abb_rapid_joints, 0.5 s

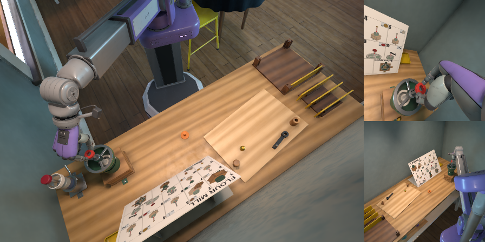R joints 28 104 207 -1 -67 2, 742 -359 270, 0 0 -100, 87 -50 0, 8, tips 15 26 122, 15 64 122, 7 33 70, -8 29 64, -17 31 57. Torso joints 642. Base. Camera 980 -52 843, -42 4 -91, 25 97 -8
MoveAbsJ [28.4,104.2,207.5,-1.0,-67.0,1.8], vmax, fine, tool0;
g_MoveTo 7.5;
Set_thumb [15.4,25.8,121.8];
Set_index [15.5,63.8,122.4];
Set_middle [6.8,32.9,70.4];
Set_ring [-8.0,28.9,64.1];
Set_little [-17.0,31.1,56.6];
Set_torso [642.3];
Set_base [0.0,0.0,0.0];

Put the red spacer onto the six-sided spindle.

MoveAbsJ [28.4,103.1,204.0,-1.0,-65.9,1.8], vmax, fine, tool0;
g_MoveTo 0.0;
Set_thumb [17.0,38.7,118.0];
Set_index [16.5,53.6,120.4];
Set_middle [6.8,32.9,70.3];
Set_ring [-8.6,29.3,62.5];
Set_little [-16.3,31.1,57.5];
Set_base [0.0,0.1,0.0];
